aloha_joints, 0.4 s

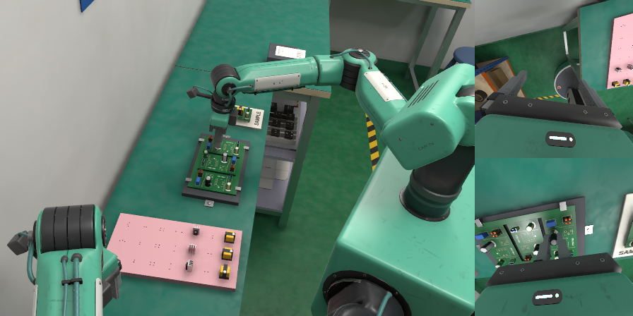R joints 87 54 -93 98 -93 85 23, 606 -317 51, 1 0 -100, 36 -93 0, 14. L joints 109 75 -90 122 104 -103 49, 440 376 223, 0 0 -100, 0 -100 0, 110. Torso joints 544. Camera 109 632 915, 31 -69 -65, -86 -49 11
[1.907, 1.314, -1.566, 2.134, 1.822, -1.801, 0.849, 1.00, 1.524, 0.938, -1.616, 1.710, -1.619, 1.483, 0.402, 0.13, 0.544]

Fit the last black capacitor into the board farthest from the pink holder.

[1.907, 1.314, -1.566, 2.134, 1.823, -1.801, 0.849, 1.00, 1.524, 0.934, -1.616, 1.709, -1.619, 1.483, 0.404, 0.00, 0.544]
